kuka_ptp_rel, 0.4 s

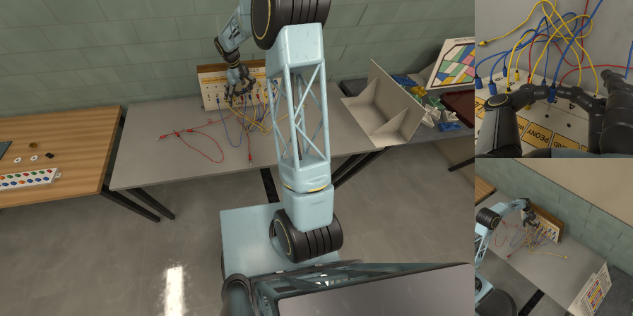R joints -7 38 4 87 -25 58 -75, 808 40 165, 5 -30 -95, -15 94 -31, 7, tips 0 -19 157, 30 95 176, 0 12 160, -30 107 171. Torso joints 495. Base. Camera 8 193 781, 52 -8 -85, -14 -99 0

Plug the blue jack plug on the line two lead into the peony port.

PTP_REL {A1 0.20, A2 0.27, A3 0.09, A4 -0.64, A5 -0.16, A6 -0.90, A7 -0.31}
GRIP(0.0)
SET_middle({middle_x 0.0, middle_y -1.6, middle_z -1.0})
